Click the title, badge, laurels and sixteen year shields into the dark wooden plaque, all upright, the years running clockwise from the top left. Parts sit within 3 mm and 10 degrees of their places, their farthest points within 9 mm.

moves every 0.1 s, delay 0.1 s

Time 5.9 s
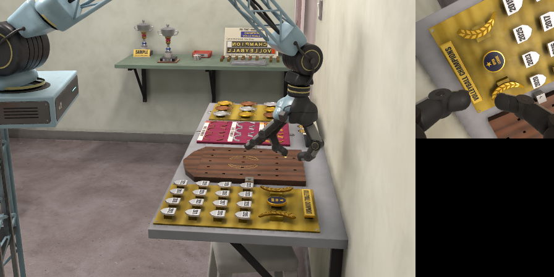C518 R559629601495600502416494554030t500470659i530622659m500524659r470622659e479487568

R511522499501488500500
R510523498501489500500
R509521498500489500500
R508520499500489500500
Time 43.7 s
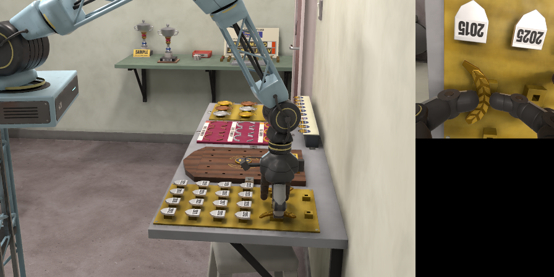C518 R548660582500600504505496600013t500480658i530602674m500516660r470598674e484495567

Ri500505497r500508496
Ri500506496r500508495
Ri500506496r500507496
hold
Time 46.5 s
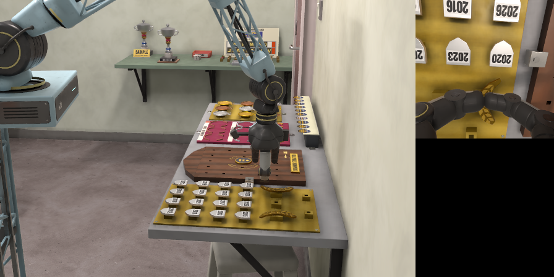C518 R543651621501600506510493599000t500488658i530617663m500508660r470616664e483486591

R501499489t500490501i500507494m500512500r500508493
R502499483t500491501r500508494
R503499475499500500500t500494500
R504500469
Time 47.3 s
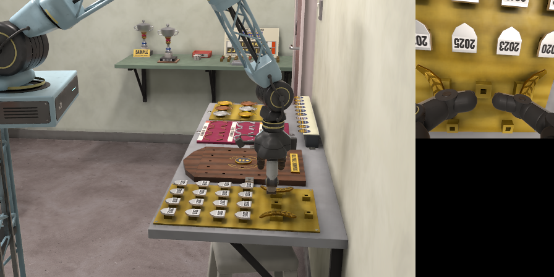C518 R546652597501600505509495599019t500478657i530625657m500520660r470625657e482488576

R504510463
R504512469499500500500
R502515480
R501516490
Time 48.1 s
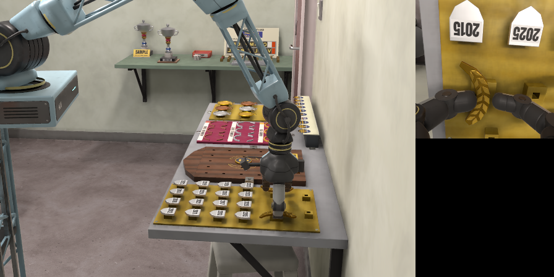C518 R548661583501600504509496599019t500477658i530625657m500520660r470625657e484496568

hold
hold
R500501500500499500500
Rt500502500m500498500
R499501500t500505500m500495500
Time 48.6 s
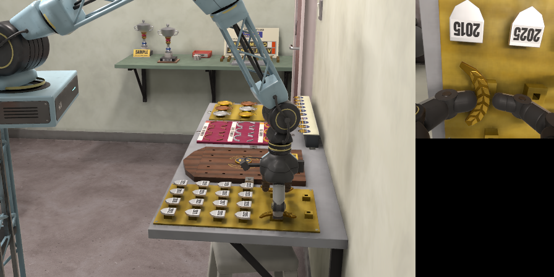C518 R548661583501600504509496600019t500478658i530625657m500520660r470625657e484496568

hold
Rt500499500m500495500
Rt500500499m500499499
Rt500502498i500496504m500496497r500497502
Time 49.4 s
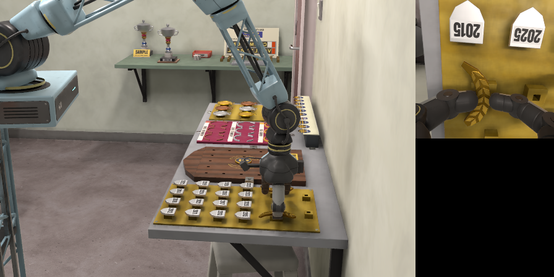C518 R548661583501600504509496600013t500479658i530618662m500516659r470618663e484496568

R500499500i500492506r500492505
R500499500i500492505r500492505
R500498500t500503498i500493504r500492505
R500497500i500495503r500492505
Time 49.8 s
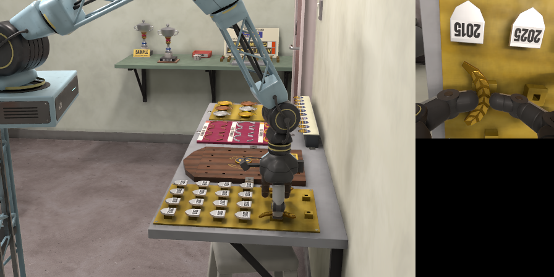C518 R548661583501600504509496600013t500480658i530609669m500516659r470608669e484496568

R500497500t500504498i500494503r500493504
R500497500
R500497500
Ri500497501
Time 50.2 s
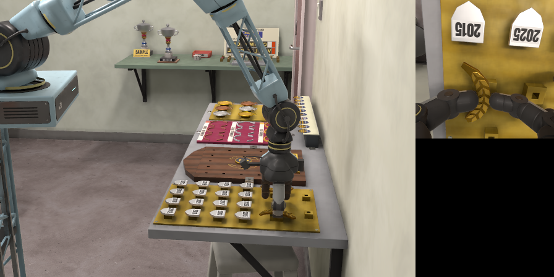C518 R548660582501600504509496600013t500480658i530602673m500516660r470601673e484495568

hold
hold
R500499500
R501498500
hold
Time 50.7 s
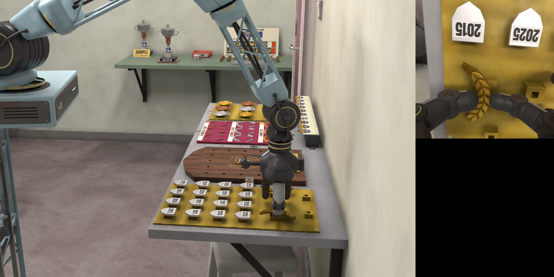C518 R548660582501600504509496600013t500480658i530600673m500516660r470601673e484495567

hold
hold
R499501501
R498503501
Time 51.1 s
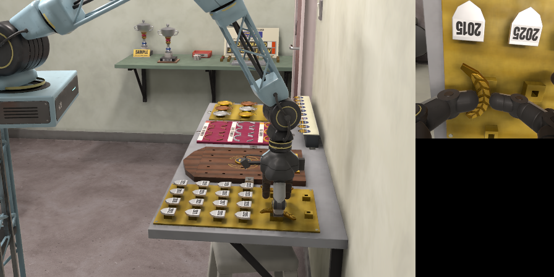C518 R548659582501600504509496600013t500480658i530600673m500516660r470601673e484495567

R498504501
R499504500
R499503500
Rt500503498m500497499
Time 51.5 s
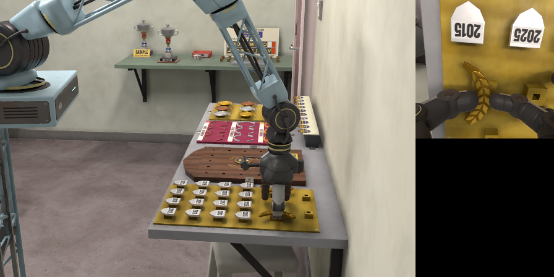C518 R548661582501600504509496600013t500480658i530600673m500516660r470601673e484496567

Rt500501500m500499500
Rt500499500m500501500
hold
Rt500498500
Rt500498500m500502500
Rt500497500m500503500
Rt500498500i500505498r500504498
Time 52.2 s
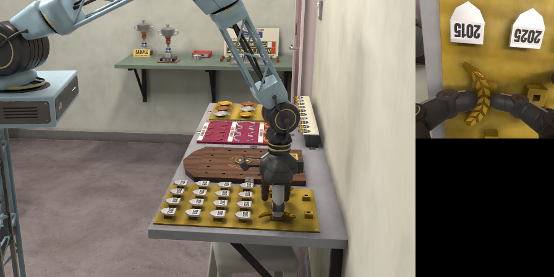C518 R548661583501600504509496600017t500478658i530600673m500518660r470601673e484496568

R501500500t500499500i500513493r500514492
R502500500i500515491r500516490
R503500500t500501500i500516489r500516489
Ri500513490r500511491
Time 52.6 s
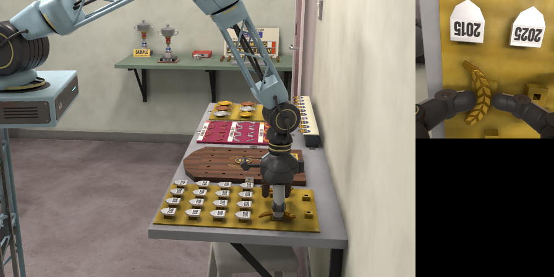C518 R548661582501600504509496600020t500477658i530614665m500520660r470616664e484496567

Ri500510493r500508493
hold
Ri500502498r500503497
Rt500502500i500500499m500499501
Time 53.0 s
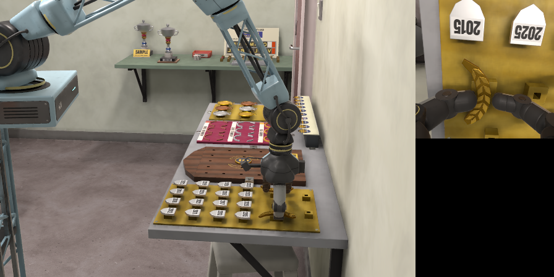C518 R548661582501600504509496600019t500478658i530623658m500520660r470623658e484496567

R500499501t500505500m500496501
R500499501500501501500m500495500
Rt500500499m500495500
Rt500499499m500494500
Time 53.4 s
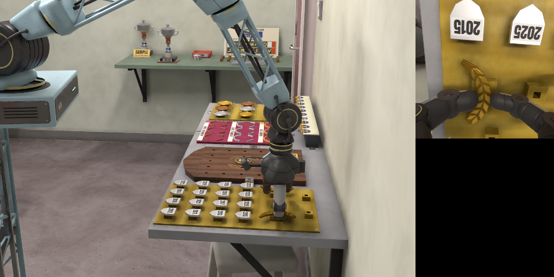C518 R548661582500600504510496599013t500480659i530619662m500516660r470624657e484496568

Rt500502499m500498499r500500501
Rt500504498i500502498m500496497r500497503
Ri500499501r500493506
R500499500t500506498i500497503m500495498r500493506
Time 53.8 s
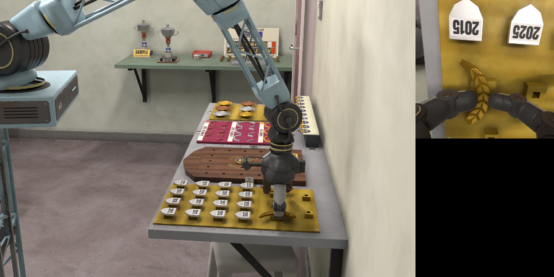C518 R548661583500600504510496599013t500479658i530618663m500515660r470623658e484496568

Ri500495503m500495498r500492506
R500497501i500494504r500492506
R500496501i500494504r500492506
R500496501i500492505r500492505
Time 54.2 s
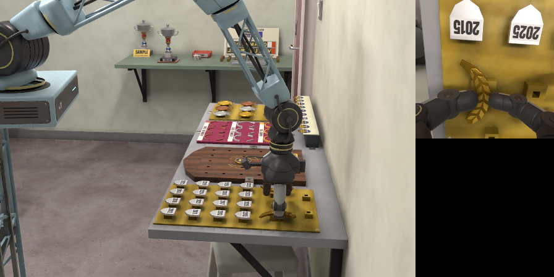C518 R548660583500600504510496599012t500479659i530611667m500515660r470613667e484496568

R500497501t500505497i500492505r500492505
Ri500493504r500492505
Ri500494503r500492505
hold
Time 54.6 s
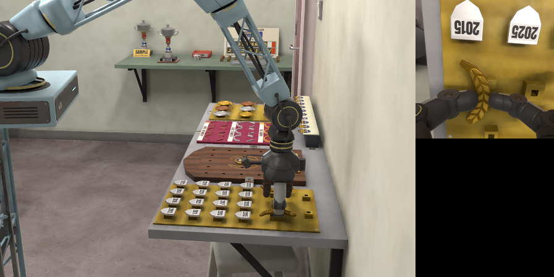C518 R548660583500600504510496599012t500480659i530603673m500515660r470603672e484495568

Ri500495502
R500498501500501500500
R500497501500502500500i500497502r500499500
R500495501
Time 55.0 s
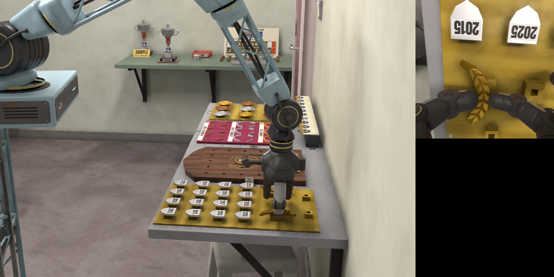C518 R549659583500600504511496599012t500480659i530598675m500515661r470600675e484495568

R500494501
R499491504t500504497i500499500r500498500
R498488509t500503498i500504498m500497498r500502499
R497488519i500508496r500506497
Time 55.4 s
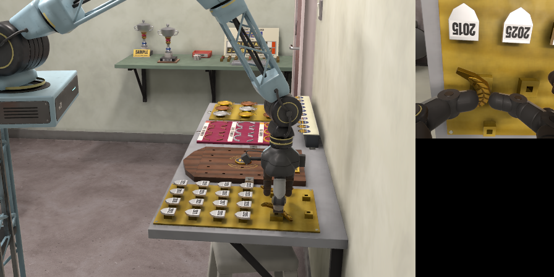C518 R548656585500600504511496599012t500480659i530597675m500515661r470598675e483492569

R497491528500501500500i500510495r500509495
R496493536501501500500i500508495r500508495
R495493542501501500500
R494494547501501500500m500496498
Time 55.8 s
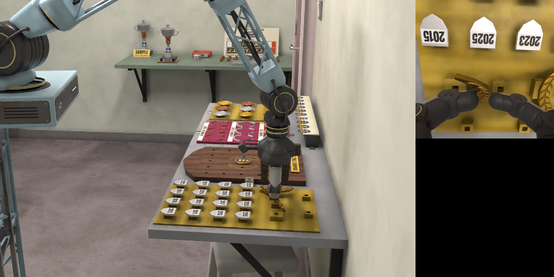C518 R546652599500600505512495599012t500480659i530607670m500515660r470607669e482488577

R494496552501501500500t500504498i500499500m500496498r500500501
R493498554501501500500i500497502m500496499r500497502
R493498554502502499500t500503499i500495503m500497499r500494504
R493498554t500502501i500518487m500499502r500517487
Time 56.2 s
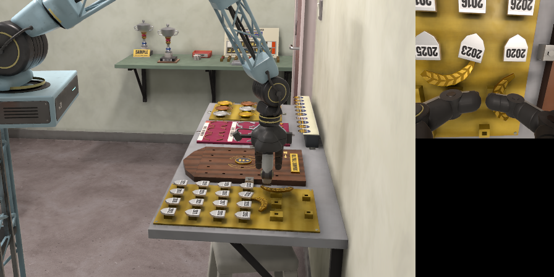C518 R543651621501600507514493599003t500484657i530606671m500510658r470606671e483486591

R494498553502501500500t500504501m500497502
R494499554502501500500t500504501
R495499545t500505500m500497500
R496500525t500505500
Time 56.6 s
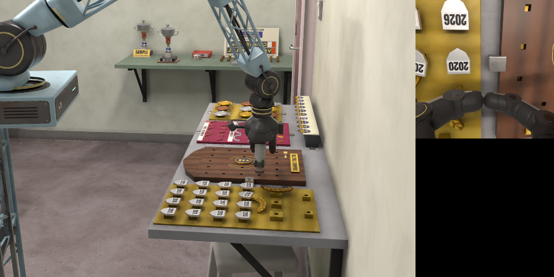C518 R540651643501600508516491598000t500487658i530624657m500508660r470624657e483486604

R499500506t500501499i500499500m500497498r500500501
Rt500501499i500497503m500496498r500495505
Ri500494505m500495498r500493506
Ri500492506
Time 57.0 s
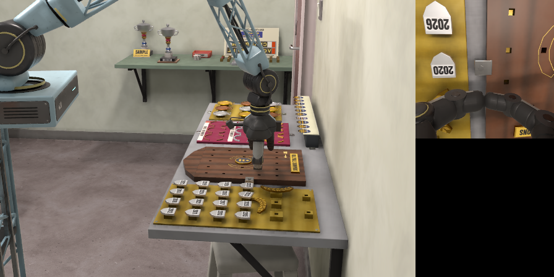C518 R540651644501600509516491598000t500488658i530623659m500508660r470621660e483486605

Ri500495504
R501500497t500498499i500501499m500501499r500501499
R503499494t500493500i500504497m500508499r500505496
R506499489499500500500t500490500i500513489m500513500r500507494
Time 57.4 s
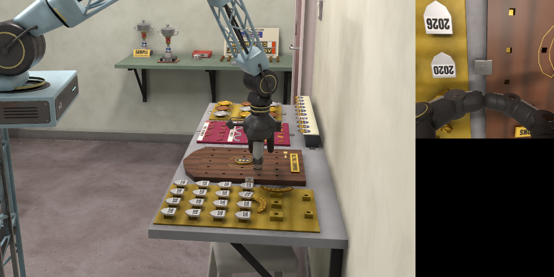C518 R540651644501600509516491598000t500487658i530614666m500508660r470619662e483486605

R508499485499499500500i500512490
R510501480i500509492r500502498
R513502474499499500500i500503497r500502498
R516504469498499500500
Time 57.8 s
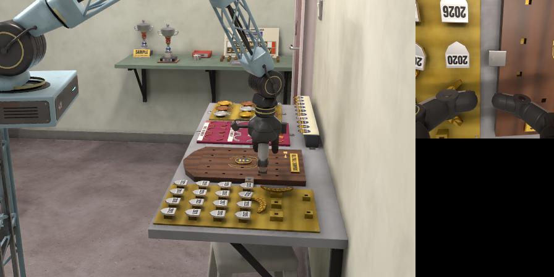C518 R544651637501600508515492599018t500478658i530624657m500520660r470623659e483487601

R516507468498498500500
R515512471
R512516477499499500500
R507518486
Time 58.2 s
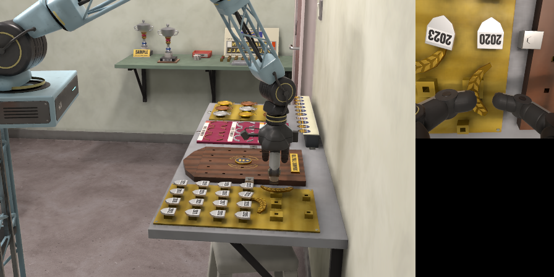C518 R551656623501600506513494599020t500478658i530624657m500520660r470623659e487494593

R503516494499499500500
R500512498
R500507500
hold
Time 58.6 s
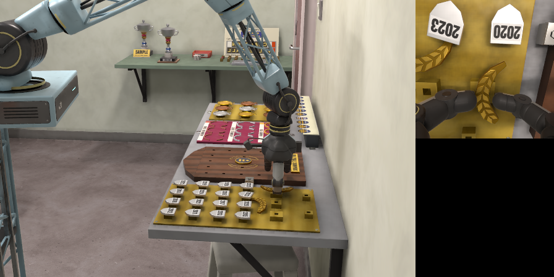C518 R552661621500600505512495599020t500477658i530624657m500520660r470623659e489498593

R500501500
hold
hold
R499500500499501500500
R499501499499502500500t500501500m500498500r500502498
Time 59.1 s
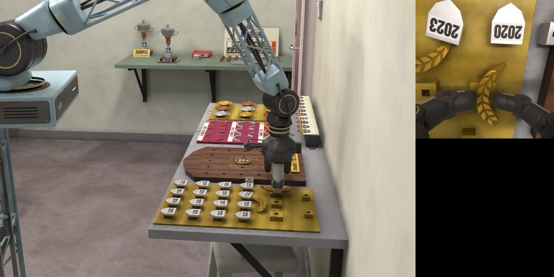C518 R552661621501600505512495599020t500477658i530624657m500520660r470623659e489498593

Rm500495500
Rm500495500
Rm500495499
Rm500499499
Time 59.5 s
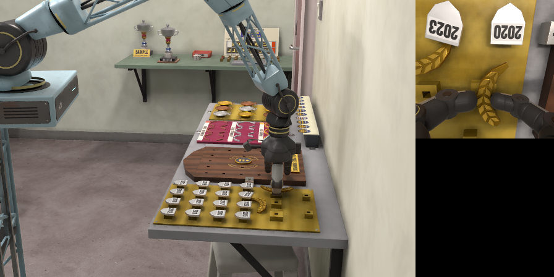C518 R552661621501600504514496599015t500478658i530624657m500516661r470622660e489498594

Rt500502499i500498502m500497498r500502498
Rt500503499i500493506m500496498r500498502
Rr500494505
R500499500t500503499i500492506m500496498r500493505
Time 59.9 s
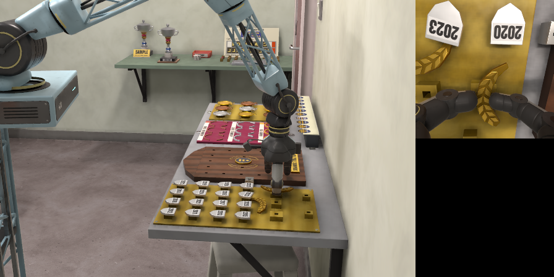C518 R552661621501600504514496599014t500479658i530623659m500516660r470621661e489498594

Ri500492506m500495498r500493505
R500498500i500492506r500495504
R500498500i500492505r500493505
R500497500t500504498i500492505
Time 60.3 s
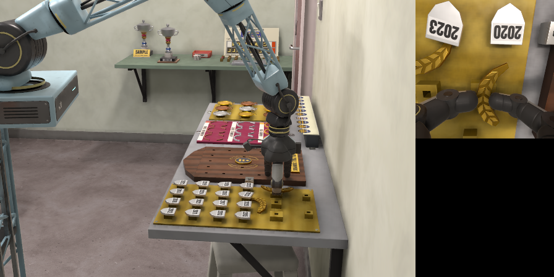C518 R552661621501600504514496599013t500479658i530613666m500515660r470613666e489498594

R500496500i500493504r500498501
R500496500i500493504r500499500
R500497500i500494503r500499501
Rr500496502
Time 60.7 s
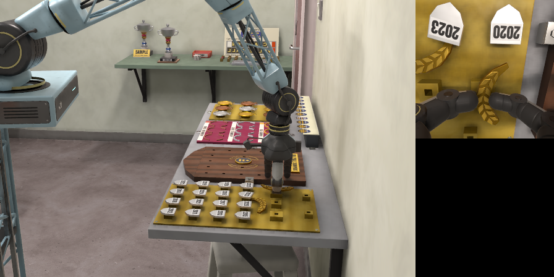C518 R552660621501600504514496599013t500479658i530603672m500515660r470608670e488497594

hold
Rr500500499
R500499500r500498501
R500497500r500496502
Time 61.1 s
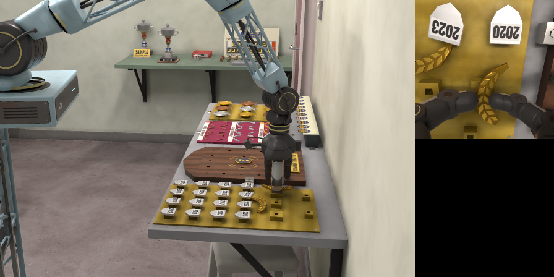C518 R552660621501600504514496599013t500479658i530601673m500515660r470605671e488497594

R499494500
R499489502
R497486506
R494486515501499500500
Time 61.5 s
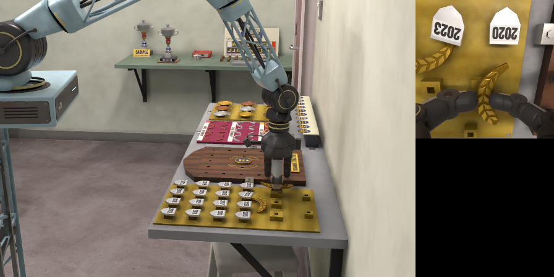C518 R552657621501600504514496599013t500479658i530600673m500515660r470601673e488495594

R490489524
R486491531500499500500
R484493537500498500500
R482495543
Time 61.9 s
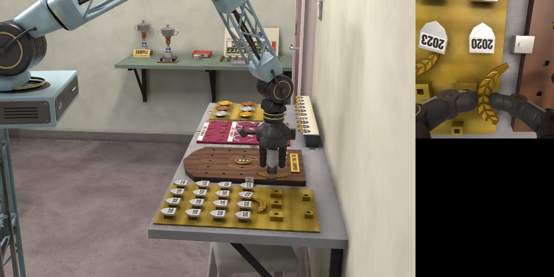C518 R547652632501600505512495599013t500479658i530600673m500515660r470601673e484489601

R481497547501498500500
R479499549501498500500
R479500548501498500500
R481502544501498500500
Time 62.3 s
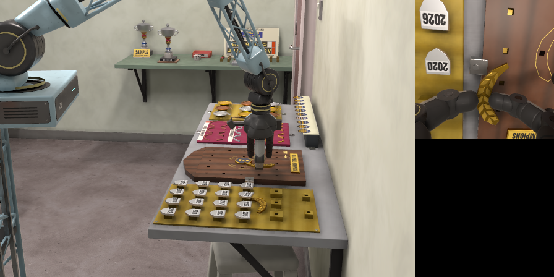C518 R538651652501600505509494599013t500479658i530600673m500515660r470601673e482487614

R482503540501498500500
R484505534
R487506529501499501500
R492510520501499501500
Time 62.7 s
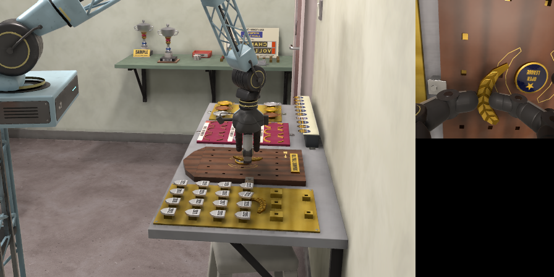C518 R532653666501600506507494600013t500479658i530600673m500515660r470601673e480487623

R495511512501499500500
R498509505
R499506502
hold
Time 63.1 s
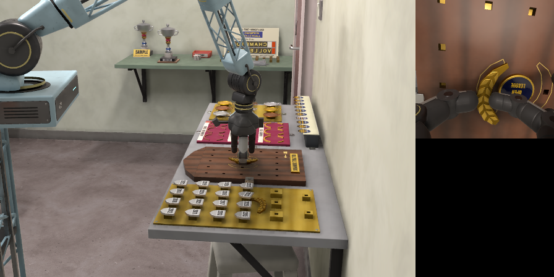C518 R529657673500600507506493600013t500479658i530600673m500515660r470601673e481491627

R500501500
hold
hold
R500500500
R500502500499500500500
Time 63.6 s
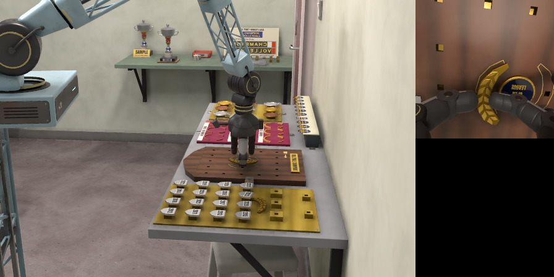C518 R529658673500600507506493600013t500479658i530600673m500515660r470601673e482492627

R500503500
R500504500
R500504499
R500504499
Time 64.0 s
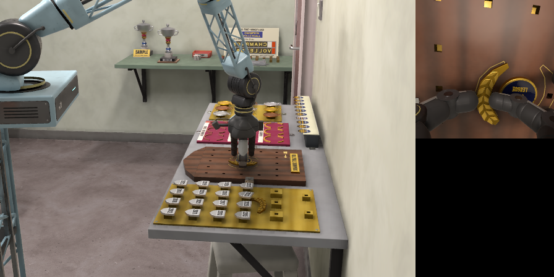C518 R529660673500600506506494600013t500479658i530600673m500515660r470601673e482493628

hold
hold
hold
Rt500502500m500497499
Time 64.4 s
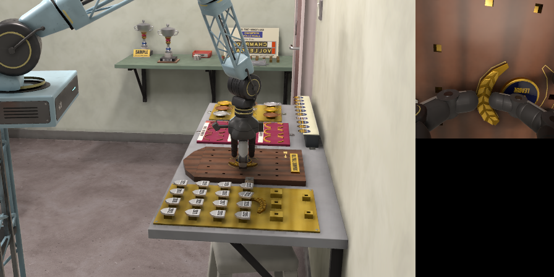C518 R529660673500600507506493600013t500479658i530600673m500515660r470601673e482493628

Rt500499500m500499500
Rm500501500
hold
Rt500498500m500502500
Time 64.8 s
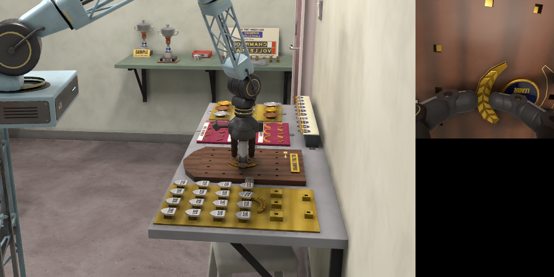C518 R529660673500600507506493600014t500479658i530600673m500516661r470601673e482493628

Rt500498500m500502500
Rm500502500
Rt500500499
Rt500501500
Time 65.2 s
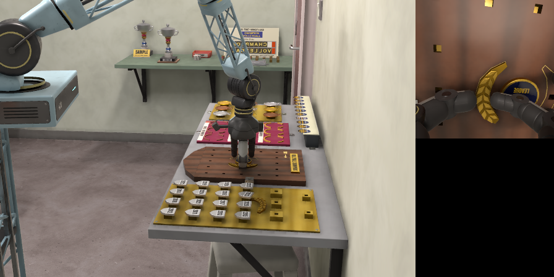C518 R529660673500600507506493600017t500477658i530600673m500518661r470601673e482493628

hold
R500500500500501500500
R500498499500504500500
R500497499499505500500t500504500i500524483m500496499r500524483
R500497499t500505500m500494499
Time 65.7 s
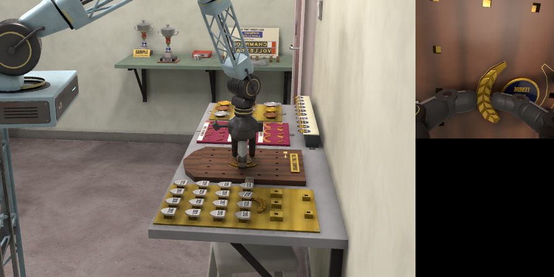C518 R529660672501600506510494599016t500479658i530604671m500518661r470605671e482493629

R500498500500501500500t500505500
Rt500504500i500508494r500507494
Rt500504500
Rt500499500i500499501r500499501
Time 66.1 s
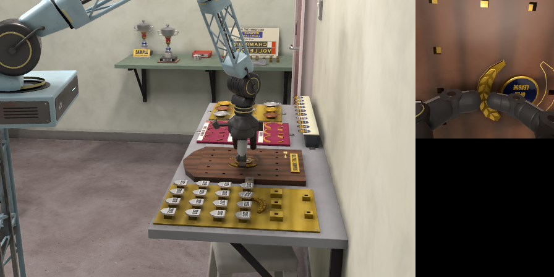C518 R529659672501600506511494599006t500483658i530625657m500513660r470624657e481492629

R500502500t500499500i500500501r500501500
R500503499t500500499
R500505499t500501500i500499501r500499501
R500507500i500501499r500499500
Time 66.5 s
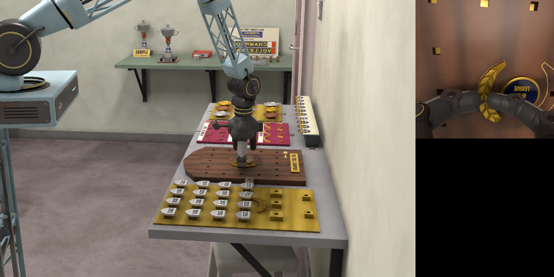C518 R529661672501600506511494599005t500484657i530624657m500512660r470625657e482493629

R500510500i500500501r500499501
R500514501i500499501r500499501
R500517501i500497503r500498502
R500519501i500498502r500497503
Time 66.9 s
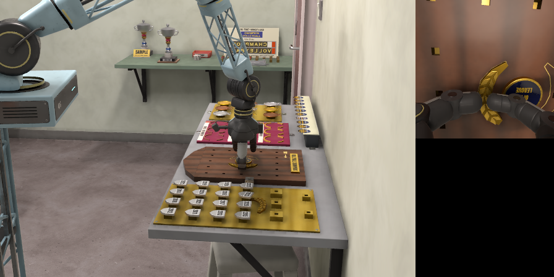C518 R529662672501600506511494599005t500485654i530622660m500513657r470623658e482494629

R500520501t500499503
hold
Rr500500499
hold
